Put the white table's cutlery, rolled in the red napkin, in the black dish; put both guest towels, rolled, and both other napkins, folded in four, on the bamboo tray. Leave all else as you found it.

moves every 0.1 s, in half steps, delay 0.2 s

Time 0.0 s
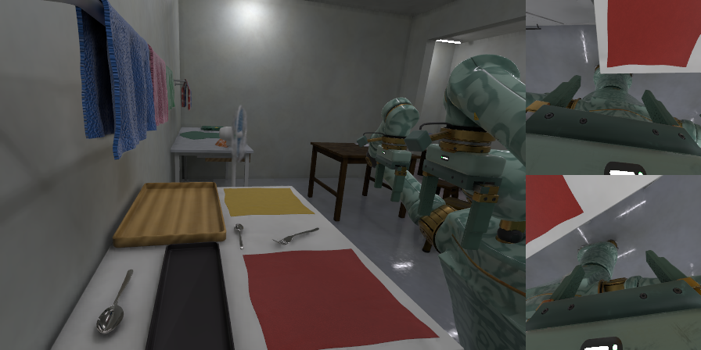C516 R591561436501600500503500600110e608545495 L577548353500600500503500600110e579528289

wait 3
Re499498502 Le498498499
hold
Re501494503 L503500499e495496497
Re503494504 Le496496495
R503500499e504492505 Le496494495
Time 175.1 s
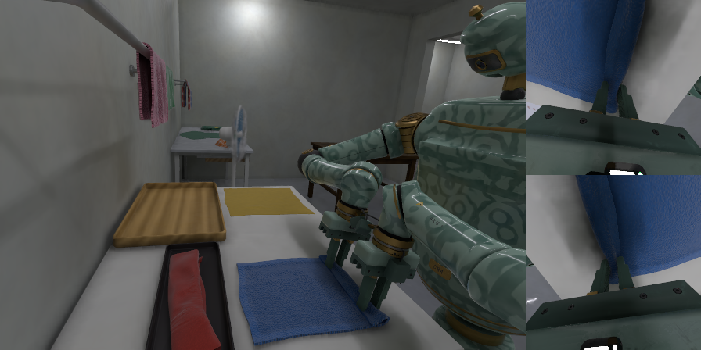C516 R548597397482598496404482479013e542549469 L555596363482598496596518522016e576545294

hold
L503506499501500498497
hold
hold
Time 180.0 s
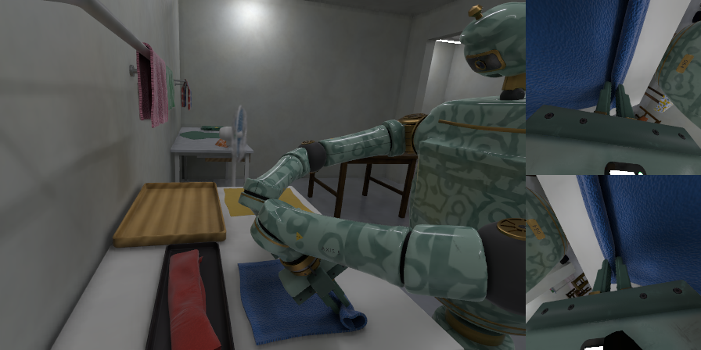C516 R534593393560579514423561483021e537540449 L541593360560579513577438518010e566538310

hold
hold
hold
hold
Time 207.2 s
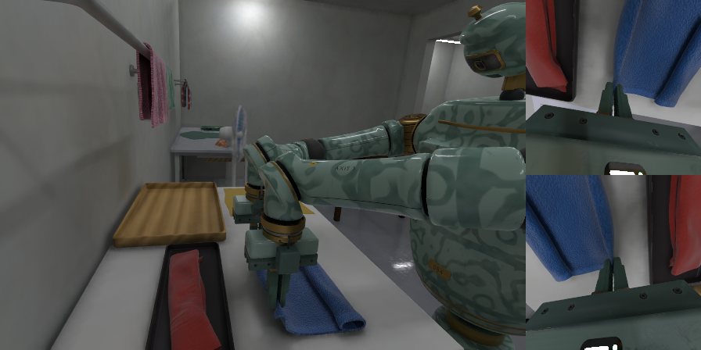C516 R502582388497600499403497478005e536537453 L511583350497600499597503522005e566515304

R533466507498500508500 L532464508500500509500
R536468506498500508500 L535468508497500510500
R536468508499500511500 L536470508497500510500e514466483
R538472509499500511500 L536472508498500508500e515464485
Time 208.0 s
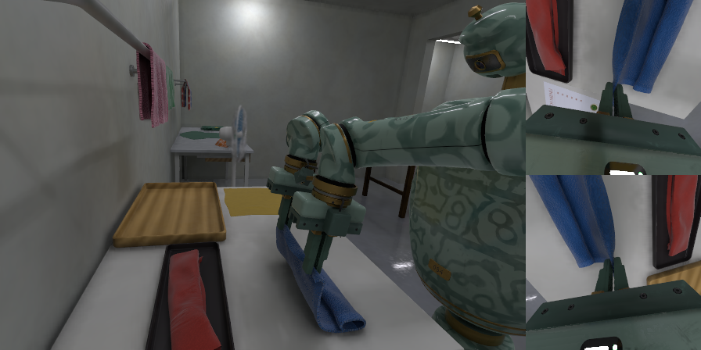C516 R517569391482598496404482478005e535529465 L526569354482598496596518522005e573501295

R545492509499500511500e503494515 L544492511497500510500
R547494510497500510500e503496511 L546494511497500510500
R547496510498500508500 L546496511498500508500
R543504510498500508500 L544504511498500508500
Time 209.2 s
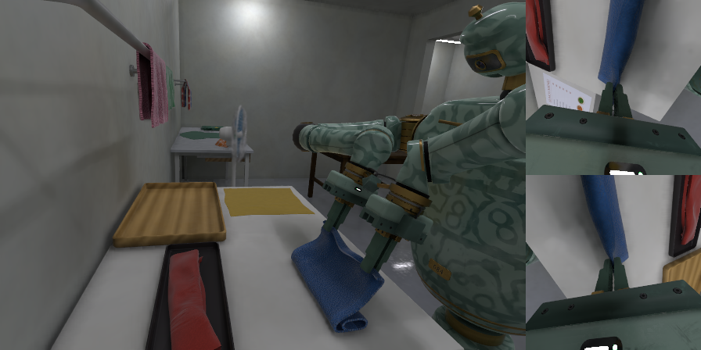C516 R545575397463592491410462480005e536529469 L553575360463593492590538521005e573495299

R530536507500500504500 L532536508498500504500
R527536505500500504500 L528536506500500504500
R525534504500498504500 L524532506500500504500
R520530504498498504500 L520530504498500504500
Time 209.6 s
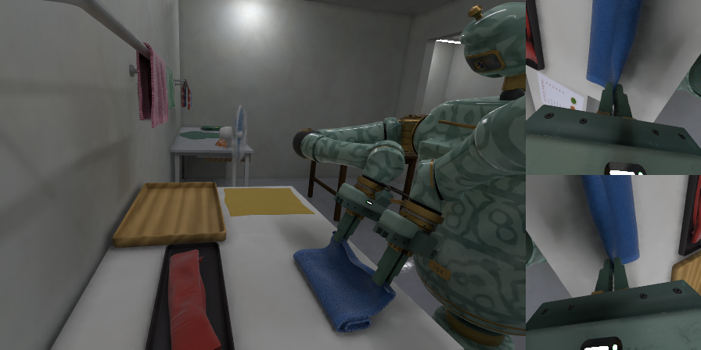C516 R551583399460591491411459480005e536534466 L560583362460591491589541520005e569499304

R516528504498500504500 L517528502498500504500
R514526503 L514524503500500504500
R512526502500500504500 L512522502500500504500e490512526
R511520501 L510520503e492502527
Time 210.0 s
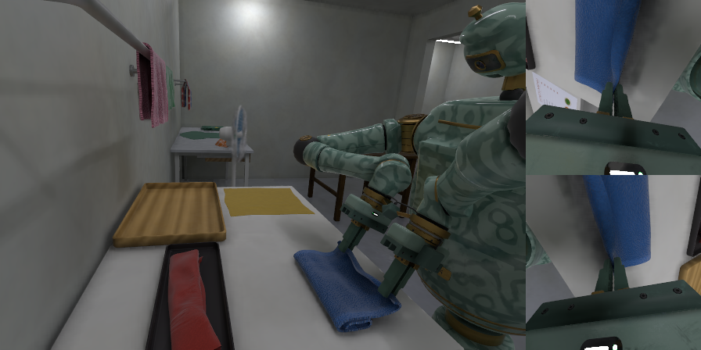C516 R555590400458590490412457480005e538540465 L563589363457590490588544520005e566503309

R508516502 L508514502499500502500e494496524
R504508500499500502500 L504508500e497498514
Le499498506
hold
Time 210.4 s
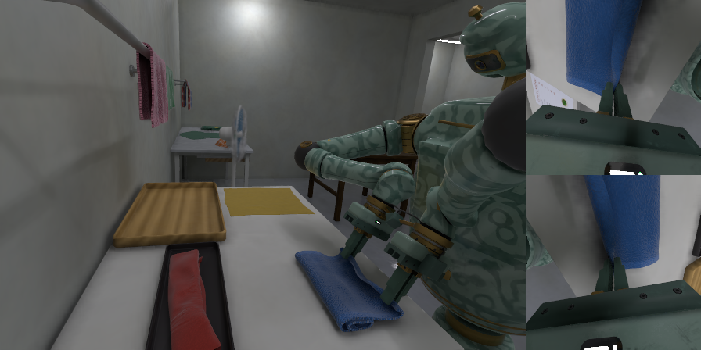C516 R556593400456589490413455480005e538543465 L565593363456589490587545520005e565503314

hold
R500500500500500500517 L500498500500500500517
hold
hold
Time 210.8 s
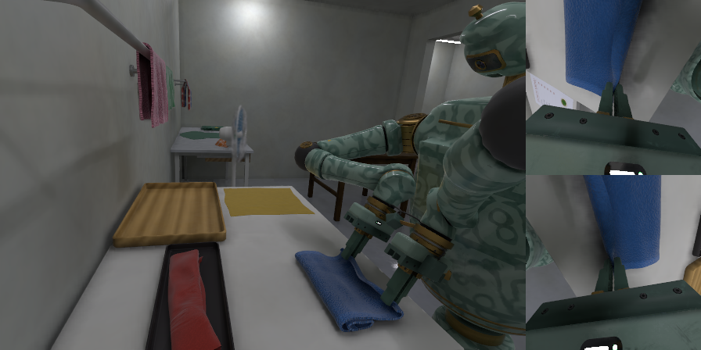C516 R556593400456589490413454480021e539543465 L565593363456589490587545520019e565503314

hold
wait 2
R504500502501500494500 L504502502500500496500
R506502501502500488500 L506504501503500490500
R510506503504500484500e503508511 L510504503505500482500
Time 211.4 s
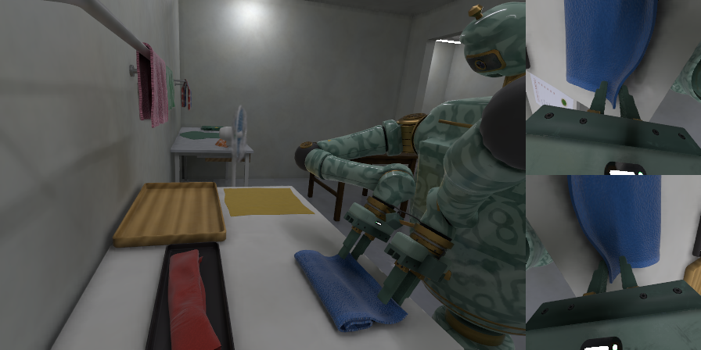C516 R556593400456589490413455480022e539543465 L565593363456589490587545520022e565503314

R514506503504500480500 L514506503505500478500
R516504504505500478500 L517504502505500478500
R520504504505500478500 L519502503505500478500
R523500504504500480500 L522500505504500480500
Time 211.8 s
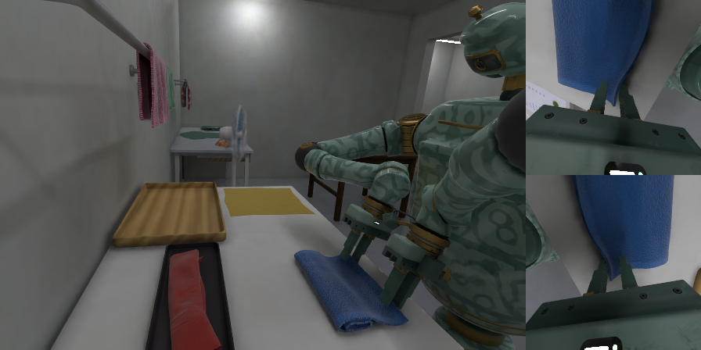C516 R559594401469595493408468479022e539544467 L567594363469595493592532521022e566504308

R520496504503500481500 L521498503503500481500
R514490503504500484500 L516490500502500483500
R508484502503500486500 L509482496503500486500
R502474501502500488500 L504476493504500489500
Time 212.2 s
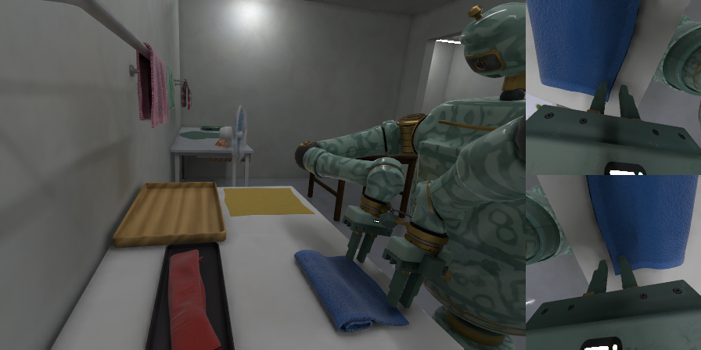C516 R563594402483598496404483478022e539542468 L572594364483599496596517522022e568504304

R496470498502500488500 L499472490504500489500
R489470494503500490500 L491472488501500489500
R481474489503500490500 L484474484501500489500
R475478484502500492500 L476478482502500492500
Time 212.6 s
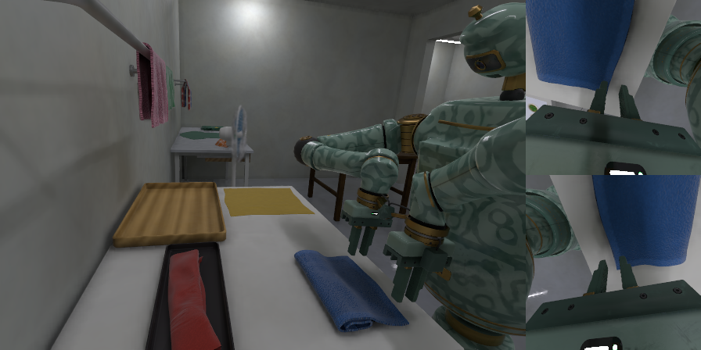C516 R563589401492600498403492478022e537537469 L572589362492600499597508522022e571500298

R470478479500500496500e497492489 L468480480
R467480477500500496500 L466482479500500496500
R469482478 L467482482500500496500
R474484481501500498500 L474484486
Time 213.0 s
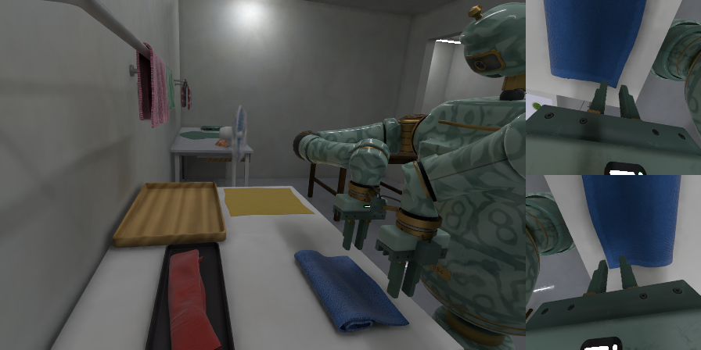C516 R557584398498600500403498477022e537534467 L566584358497600500597503522022e575499293

R482488488501500498500 L482488490501500498500
R489494494 L491492495
hold
L500500500
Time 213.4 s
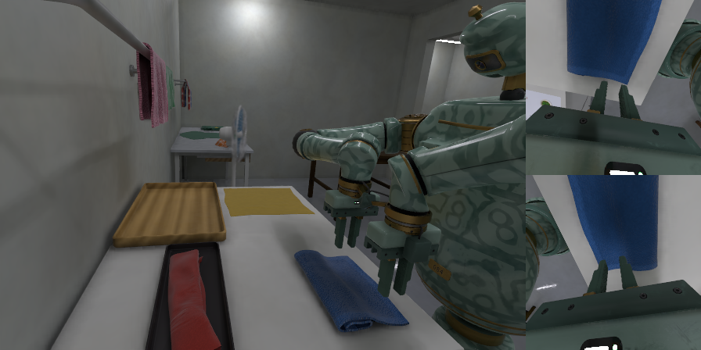C516 R552581394500600500403500478022e536532465 L561581355500600500597500522022e577498290

hold
R501498498498500499540 L501498498
R495500493495500497540 L496494491498500504500
R489504487490502497540 L489488483498500508500
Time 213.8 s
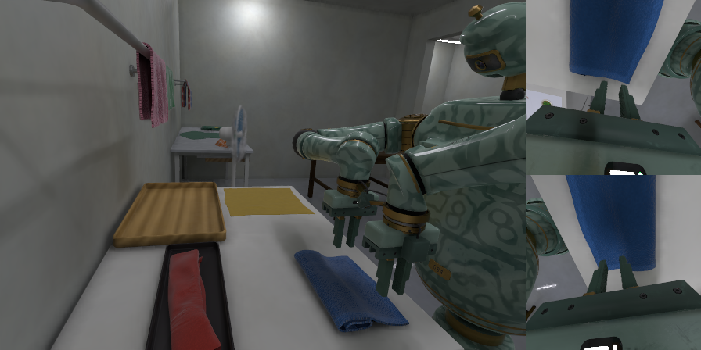C516 R551581394500600500403500477034e536533465 L560581355500600500598500522022e577498290

R480508478484502496525 L483480473498500512500
R474508472479500493500 L478472465497500514500
R473508470475500491500 L475470462496500516500
R473510470475500491500 L474472461495500518500
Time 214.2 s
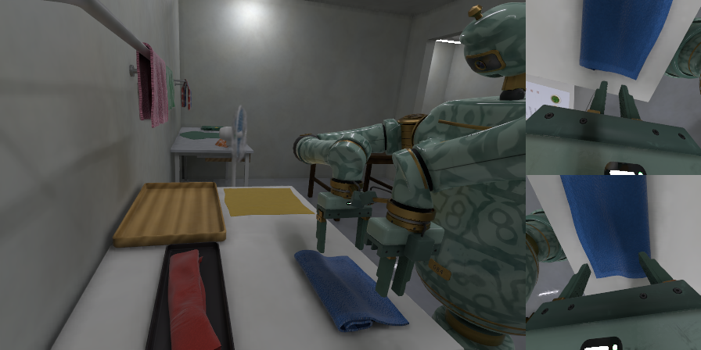C516 R547582389504599489402502478087e538539467 L557577350492600498597508522022e581496286

R472508469477500492500e519550508 L474472461495500518500
R472508469477502492500 L475472462496500516500
R478512474479502493500 L478474465497500514500
R485514482482500495500 L481478472497500514500
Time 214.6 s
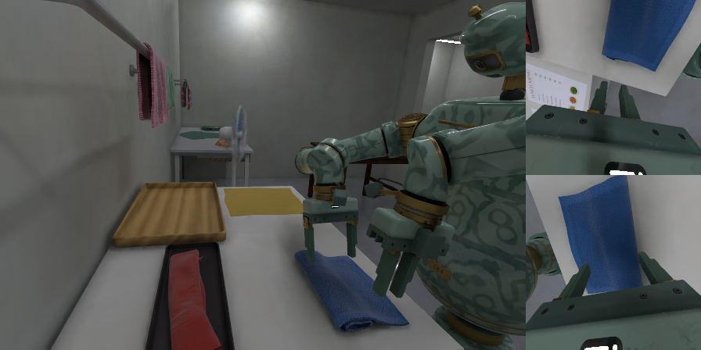C516 R541584382512595471403505478087e541549468 L551571341479598495595522522022e588493280

R493518492488500498500 L482482479497500514500
R500522496491502500500 L485486482496498511500
R502524496493502501500 L487488486496498511500
R501524498494500499500 L487488486498500512500
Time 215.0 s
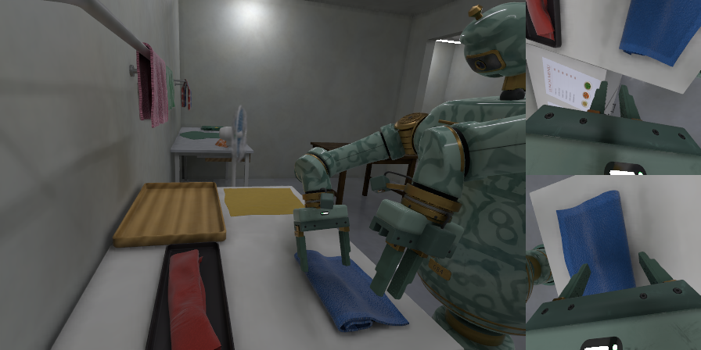C516 R539588379514591462403506478087e545555470 L547567336470595493593531521022e592493277

R501524498494500499500 L488488484499500511500
R501524498494500499500 L488488484497500510500
R503520499494500499500 L490490490497500510500
R503512499 L492494493
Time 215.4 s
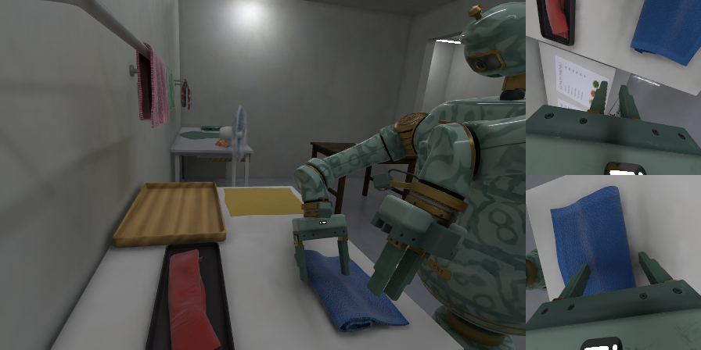C516 R539594379515589457403505478087e548560471 L544564332462592491590539521022e595493275

L496496495498500504500
hold
R500500500
hold
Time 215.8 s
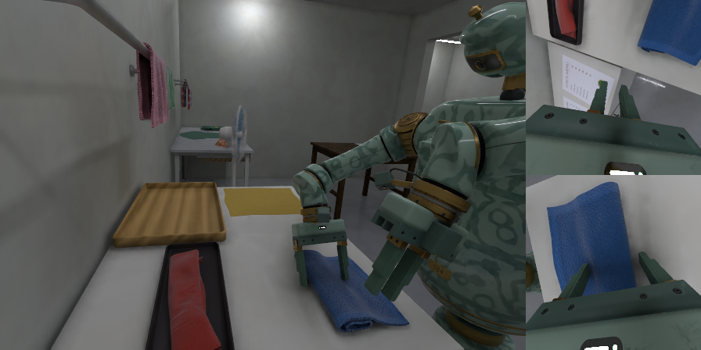C516 R539595379515588456403505477087e549561472 L543563331459591490588542520022e596493274

R502500501500500500497
hold
R502500501500500500497
hold
R500498500500500500497
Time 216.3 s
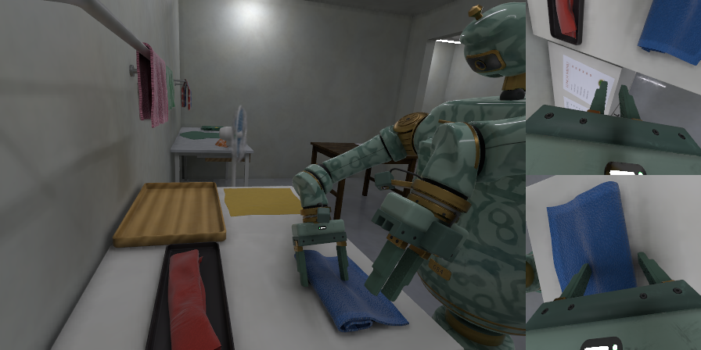C516 R539595379515588456403505477081e549561472 L543563331459591490588542520022e596493274

hold
R500500500500500500497
hold
R502498501500500500497
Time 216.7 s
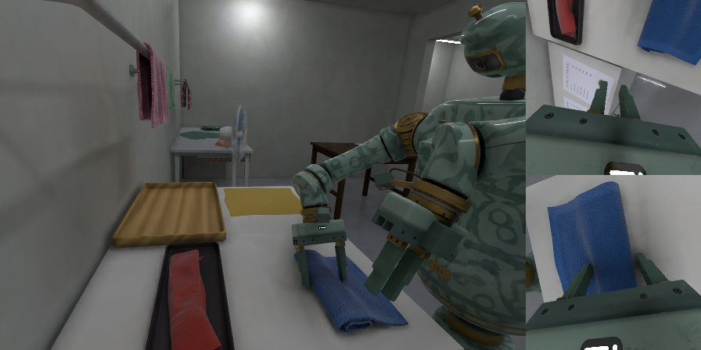C516 R539595379515588456403505477075e549561472 L543563331459591490588542520022e596493274

hold
R500500500499500502497
hold
R503498499500500500497
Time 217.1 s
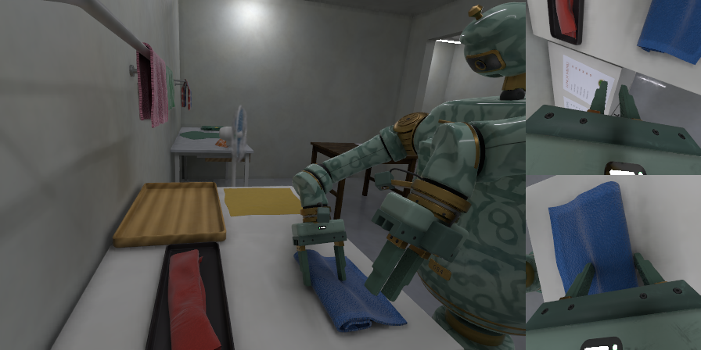C516 R539595379515588456403505477069e549561472 L543563331459591490588542520022e595493274

R503498499
R500500500500500500497
hold
R502498501500500500497
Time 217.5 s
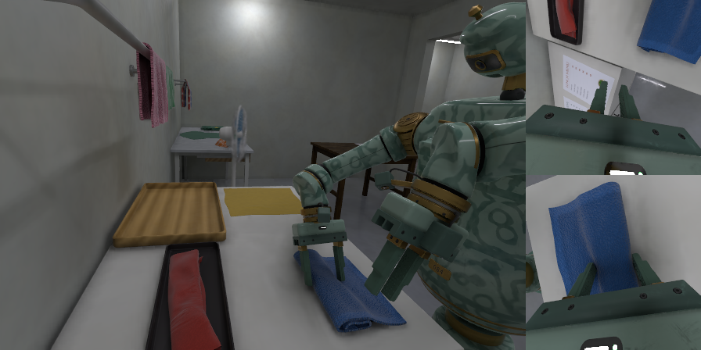C516 R539595379515588456403505477063e549561472 L543563331459591490588542520022e595493274

R502498501
R500500500500500500497
R500500500
R502500501500500500497
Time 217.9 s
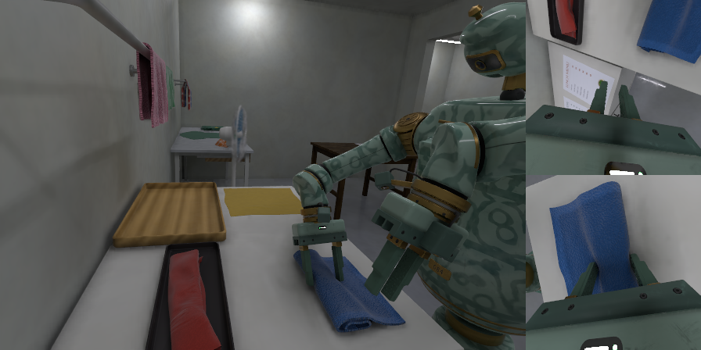C516 R539595379515588456403505477057e549561472 L543563331459591490588542520022e595493274

hold
R500498500500500500497
hold
R500500500500500500497
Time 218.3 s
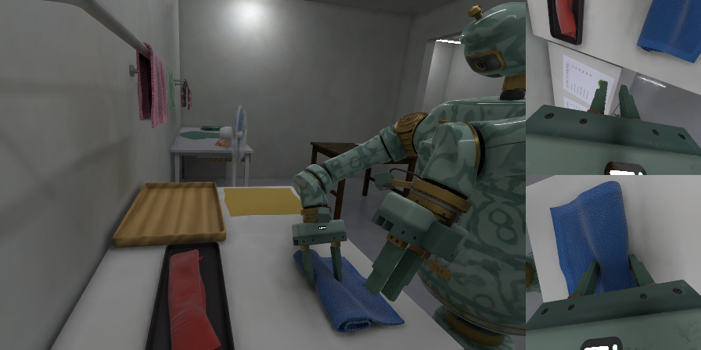C516 R539596379515588456403505477051e549561472 L543563331459591490588542520022e595493274

hold
R503500499500500500497
hold
R500498500500500500497
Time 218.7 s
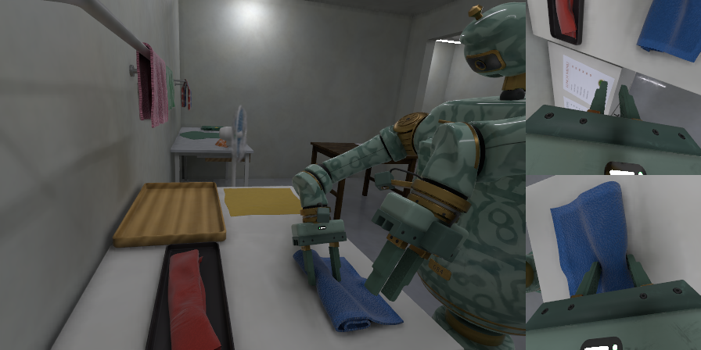C516 R539596379515588456403505477045e549561472 L543563331459591490588542520022e596493274

hold
R500500500500500500497
R502500501
R502500501500500500497
